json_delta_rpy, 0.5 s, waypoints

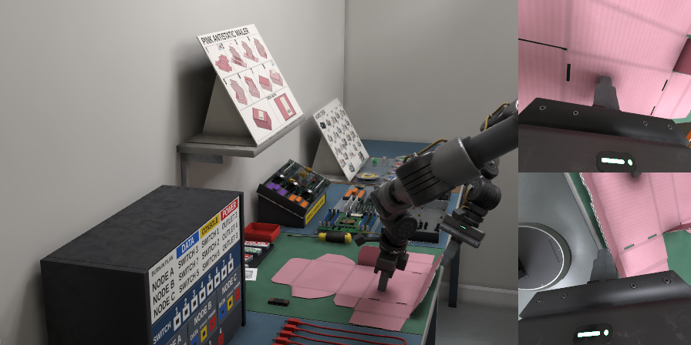R 407 -61 51, 37 33 -87, 93 -9 35, 0. L 536 82 17, 22 -20 -96, 3 -98 21, 0. Base. Camera 58 1805 814, 42 -87 -27, -90 -43 -1

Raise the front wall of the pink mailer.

{"right": {"position": {"x": 63.6, "y": 4.4, "z": -2.0}, "rotation": {"roll": 0.2, "pitch": -0.1, "yaw": -0.1}}, "left": {"position": {"x": -1.5, "y": 0.8, "z": -7.0}, "rotation": {"roll": 0.0, "pitch": 0.4, "yaw": -0.3}}, "base": {"forward": -0.1, "left": 0.0, "turn_left": 0.0}}
